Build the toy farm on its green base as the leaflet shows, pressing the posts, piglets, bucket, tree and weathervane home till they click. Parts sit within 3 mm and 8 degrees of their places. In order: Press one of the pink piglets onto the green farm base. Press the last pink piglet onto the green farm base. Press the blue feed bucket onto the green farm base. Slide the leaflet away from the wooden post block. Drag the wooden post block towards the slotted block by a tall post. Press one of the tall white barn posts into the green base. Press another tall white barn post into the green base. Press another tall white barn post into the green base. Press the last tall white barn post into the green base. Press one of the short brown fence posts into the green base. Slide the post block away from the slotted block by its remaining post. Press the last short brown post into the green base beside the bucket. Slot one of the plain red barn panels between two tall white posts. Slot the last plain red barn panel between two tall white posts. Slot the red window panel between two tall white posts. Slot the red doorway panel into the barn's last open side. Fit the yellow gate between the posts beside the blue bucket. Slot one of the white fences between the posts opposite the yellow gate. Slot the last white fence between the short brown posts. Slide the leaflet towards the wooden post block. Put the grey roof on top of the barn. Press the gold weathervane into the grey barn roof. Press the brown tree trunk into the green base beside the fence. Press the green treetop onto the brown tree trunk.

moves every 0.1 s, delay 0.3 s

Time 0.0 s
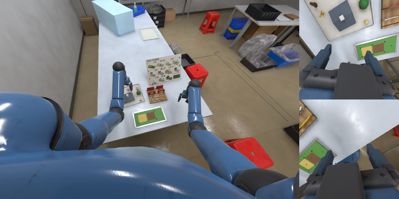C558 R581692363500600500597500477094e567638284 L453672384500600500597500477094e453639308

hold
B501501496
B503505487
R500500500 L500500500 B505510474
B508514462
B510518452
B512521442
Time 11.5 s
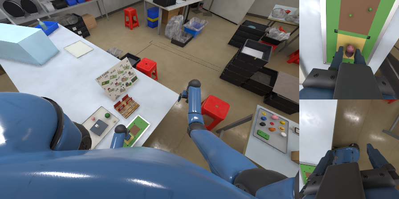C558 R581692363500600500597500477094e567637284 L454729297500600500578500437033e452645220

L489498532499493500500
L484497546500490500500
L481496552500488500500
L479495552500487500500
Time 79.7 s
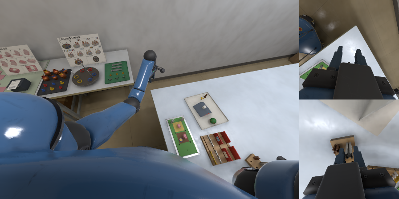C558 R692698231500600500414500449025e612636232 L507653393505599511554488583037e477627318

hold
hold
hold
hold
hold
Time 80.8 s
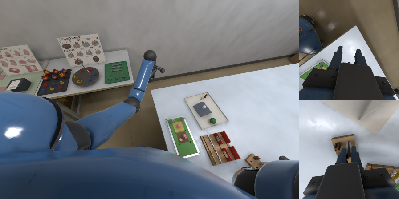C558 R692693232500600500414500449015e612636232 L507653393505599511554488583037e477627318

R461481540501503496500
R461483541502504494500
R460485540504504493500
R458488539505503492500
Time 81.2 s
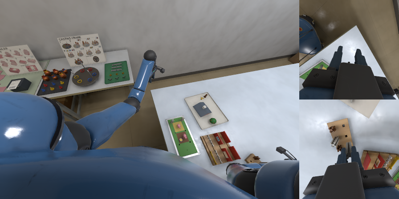C558 R681682244503600500412503453015e602642237 L507653393505599511554488583037e477627318

R456491539505503493500
R454495538504504496500
R452499536504504500500
R451503534504503502500
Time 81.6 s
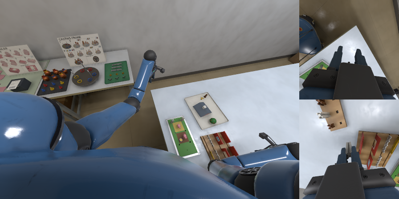C558 R663675261515599504411515458015e584650240 L507653393505599511554488584037e477627318

R450507532504503503500
R448511530503504504500
R447514527501504505500
R446517524499503507500
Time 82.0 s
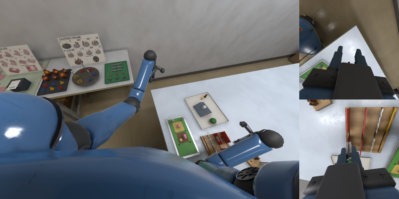C558 R642674278518598509409520464015e569653239 L508653393505599511554488584037e477627318

R446519522498503508500
R446519521498504507500
R445520519497504507500
R445520518495503506500
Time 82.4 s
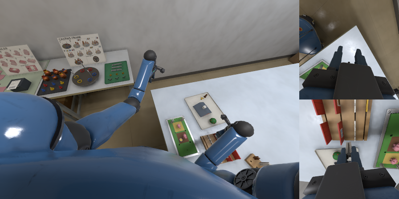C558 R619680290511599509406514469015e559654234 L508653393505599511554488583037e477627318

R446520517496503504500
R450518515498503503500
R462514511499503502500
R476509507
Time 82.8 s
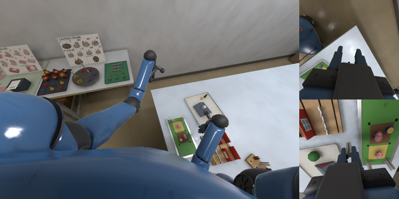C558 R595688299503600503403503474015e557654230 L507653393505599511554488583037e477627318

R488505504500501501500
hold
hold
hold
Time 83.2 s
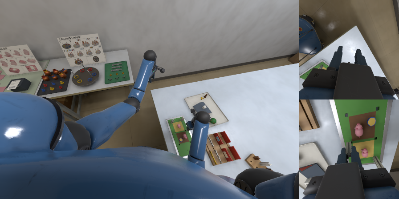C558 R579694304501600500403501478015e557654229 L508653393505599511554488583037e477627318

R500504501
R499508501
R499509501
R500509500
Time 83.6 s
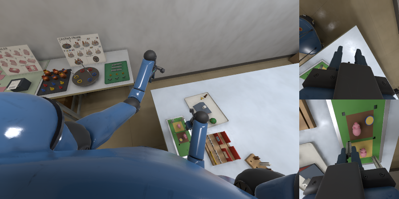C558 R578695304500600500402500478015e557654229 L507653393505599511554488583037e477627318

R500509500
R500508500
R500506500
hold
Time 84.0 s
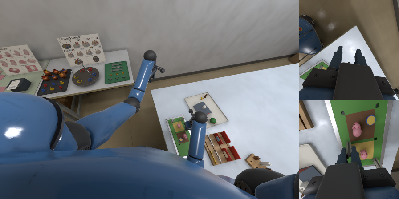C558 R577699305500600500402500478015e557654229 L507653393505599511554488583037e477627318

hold
R501503501500500500510
R501501502
R501500502
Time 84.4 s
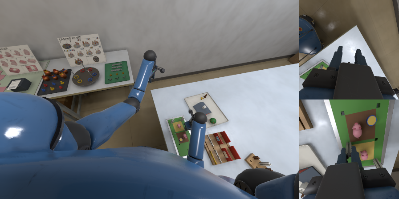C558 R578700305500600500402500478015e557654229 L508653393505599511554488583037e478627319

hold
hold
hold
hold
hold
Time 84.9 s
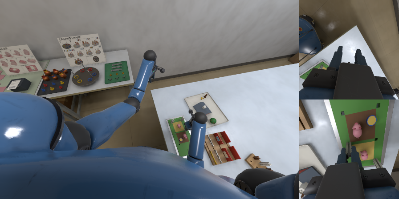C558 R578700305500600500402500478015e557654229 L508653393505599511554488583037e477627319

hold
hold
hold
hold
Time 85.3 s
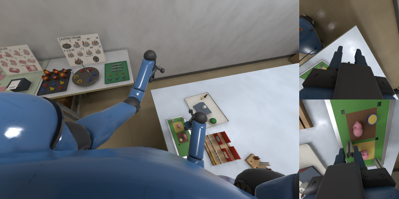C558 R578700305500600500402500478025e557654229 L507653393505599511554488583037e477627318

R500491500
R500482500
R500479500
R501481500
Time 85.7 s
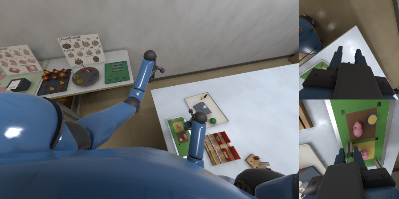C558 R578700305500600500402500478025e557654229 L508653393505599511554488583037e477627318

R508487497
R516494492501499499500
R530497485502497499500
R542497480502497499500
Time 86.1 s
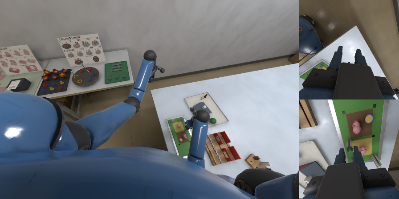C558 R578691305500600501402500478025e557654230 L507653393505599511554488583037e477627318

R548496477501497498500
R550496475500496498500
R551496475500496499500
R551496475499496499500
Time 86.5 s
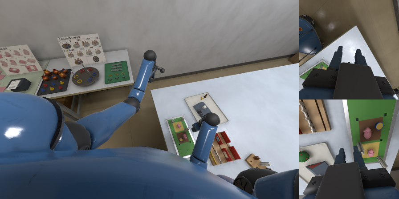C558 R591689299501600503403502475025e556654229 L507653393505599511554488583037e477627318

R551496474499496498500
R551497474499496498500
R552498474498496499500
R552498474498496499500
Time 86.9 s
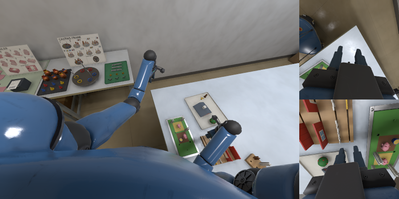C558 R613688288502600504405503469025e558654233 L508653393505599511554488583037e477627318

R551499475499496499500
R551499475499497499500
R551499474498497500500
R550500474498496502500
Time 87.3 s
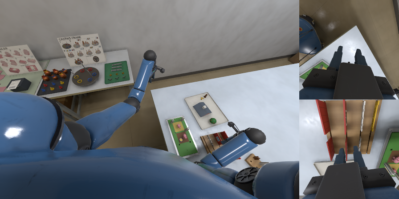C558 R635687276503600502407503464025e567653238 L507653393505599511554488583037e477627318

R550501475499496502500
R551501475499496501500
R551502475499496500500
R551502475499496499500
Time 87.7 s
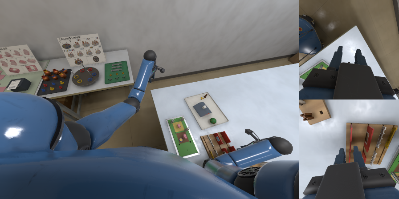C558 R657687265501600501409501458025e584650241 L507653393505599511554488583037e477627318

R550502475500496499500
R546503477500497499500
R535502483500498499500
R522501490500498499500
